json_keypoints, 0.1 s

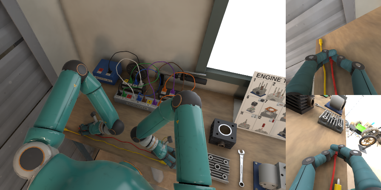R 328 -184 817, -6 -87 -49, -88 -19 44, 0, tips 0 -4 141, 12 0 143, -12 16 146. L 335 328 816, -2 87 -50, 87 -22 -43, 0, tips 0 3 141, 12 0 143, -12 -16 147. Base. Camera 6 -138 1685, 57 22 -79, 34 -94 -2
{"right": {"points": [334.6, -79.3, 875.9, 336.7, -181.8, 812.7, 319.1, -185.7, 821.5], "thumb": [0.0, -3.5, 141.4], "index": [11.5, 0.4, 143.0], "middle": [-11.5, 15.7, 146.5]}, "left": {"points": [337.5, 224.5, 875.4, 343.7, 326.2, 811.3, 326.2, 330.7, 819.9], "thumb": [0.0, 3.5, 141.4], "index": [11.5, -0.2, 143.1], "middle": [-11.5, -15.6, 146.7]}, "base": [0.0, 0.0, 0.000]}

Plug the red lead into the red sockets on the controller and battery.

{"right": {"points": [340.2, -80.0, 915.2, 341.9, -176.8, 843.6, 324.1, -181.0, 851.6], "thumb": [0.0, 12.3, 131.9], "index": [11.5, -11.1, 136.9], "middle": [-11.5, -6.0, 137.4]}, "left": {"points": [346.3, 228.1, 904.2, 351.3, 324.9, 832.8, 333.3, 329.2, 840.2], "thumb": [0.0, -12.8, 131.7], "index": [11.5, 11.6, 136.5], "middle": [-11.5, 6.4, 137.0]}, "base": [0.1, 0.0, 0.000]}
